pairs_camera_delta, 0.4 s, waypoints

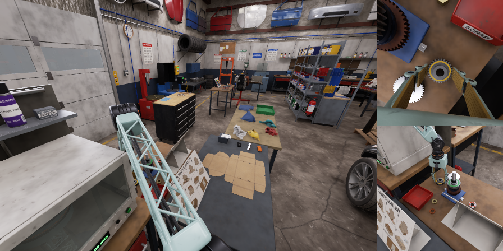R -474 484 1220, 0 90 43, -1 43 -90, 81. Camera 989, 0 -90 -43

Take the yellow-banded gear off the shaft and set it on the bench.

position x=+0 y=+1 z=+0 rotation rx=-0.1 ry=+0.1 rz=+0.0 grip=+20
